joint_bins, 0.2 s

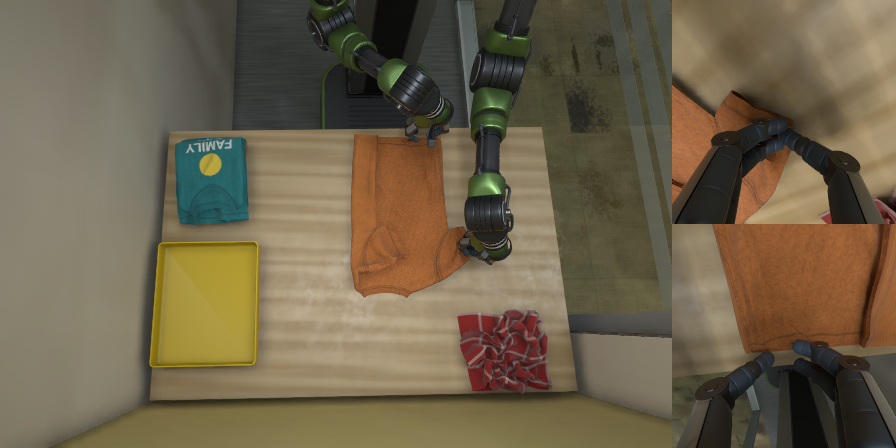R joints -32 1 119 32 -95 134, 386 40 64, 0 0 -100, -3 -100 0, 20, tips 0 -19 146, 12 18 146, -12 18 147. L joints -10 32 68 -31 -79 -120, 688 159 15, -2 -6 -100, 65 75 -6, 0, tips 0 4 142, 12 -5 144, -12 -6 144. Torso joints 557. Base. Camera 859 -205 1093, -22 1 -97, 1 100 1

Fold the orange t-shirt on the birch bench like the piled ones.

124 130 125 126 131 130 41 128 128 128 128 128 128 128 128 128 128 128 129 128 127 127 0 128 128 128 128 128 128 128 128 128 128 128 128 128
